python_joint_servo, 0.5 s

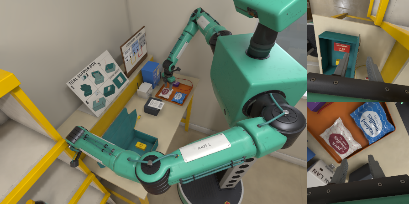R joints 63 90 -112 116 63 -46 3, 317 -507 990, 2 0 -100, -57 82 -1, 47. L joints 81 15 -95 50 96 -78 -85, 754 107 1134, -6 -11 -99, 87 -49 0, 40. Torso joints 913. Base. Camera 446 530 1931, 0 -69 -73, -100 7 -6
right.servo_j([1.102, 1.569, -1.954, 2.020, 1.091, -0.806, 0.046])
right.gripper.move(0.047)
left.servo_j([1.422, 0.255, -1.659, 0.877, 1.670, -1.362, -1.483])
left.gripper.move(0.040)
torso.move(0.913)
base.move(0.000, 0.000, 0.000)

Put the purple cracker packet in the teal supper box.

right.servo_j([1.031, 1.676, -2.006, 1.819, 1.288, -0.606, -0.604])
left.servo_j([1.423, 0.254, -1.661, 0.875, 1.673, -1.361, -1.485])
